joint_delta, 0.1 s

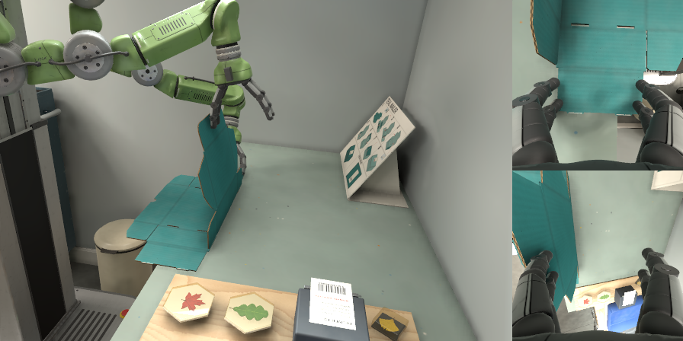R joints -29 9 79 28 38 -128 72, 570 36 1109, 26 0 -97, 97 0 26, 126, tips 18 -75 147, 18 74 147, -18 74 147, -18 -74 147. L joints 27 -3 62 20 60 -111 6, 473 285 845, 0 -46 -89, -100 0 0, 111, tips 18 64 147, 18 -64 147, -18 -64 147, -18 66 146. Torso joints 805. Base. Camera 727 -888 1381, -11 91 -41, 99 15 7

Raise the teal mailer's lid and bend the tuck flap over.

R491438563462568448554500t500500499i500500500m500500500r500500500 L503500484503499516484499t500500500i500500500m500504501r500485503 T499 B500500500
